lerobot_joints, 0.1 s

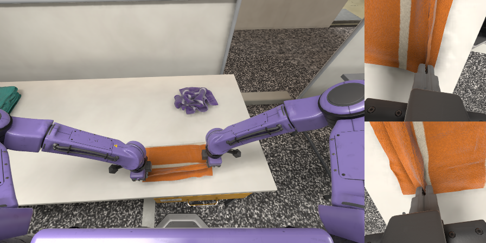R joints 103 25 39 112 -82 -52 5, 391 -127 819, 0 0 -100, 100 4 0, 5. L joints 98 42 43 125 -95 -62 17, 336 166 823, 0 0 -100, -100 -5 0, 3. Torso joints 816. Base. Head 0 54. Camera 123 0 1522, 58 0 -81, 0 -100 0
{"right_j1.pos": 103.0, "right_j2.pos": 25.3, "right_j3.pos": 39.3, "right_j4.pos": 112.2, "right_j5.pos": -82.2, "right_j6.pos": -51.5, "right_j7.pos": 4.8, "right_grip.pos": 5, "left_j1.pos": 98.1, "left_j2.pos": 42.0, "left_j3.pos": 42.9, "left_j4.pos": 125.1, "left_j5.pos": -94.7, "left_j6.pos": -62.0, "left_j7.pos": 17.0, "left_grip.pos": 3, "t1.pos": 815.9, "forward.pos": 0.0, "left.pos": 0.0, "turn_left.pos": 0.0, "pan.pos": -0.1, "tilt.pos": 54.4}

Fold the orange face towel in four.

{"right_j1.pos": 102.2, "right_j2.pos": 24.8, "right_j3.pos": 38.7, "right_j4.pos": 112.1, "right_j5.pos": -83.9, "right_j6.pos": -50.7, "right_j7.pos": 6.0, "right_grip.pos": 7, "left_j1.pos": 96.8, "left_j2.pos": 41.5, "left_j3.pos": 42.3, "left_j4.pos": 124.8, "left_j5.pos": -96.9, "left_j6.pos": -61.3, "left_j7.pos": 18.2, "left_grip.pos": 0, "t1.pos": 816.0, "forward.pos": 0.0, "left.pos": 0.0, "turn_left.pos": 0.0, "pan.pos": -0.2, "tilt.pos": 54.4}
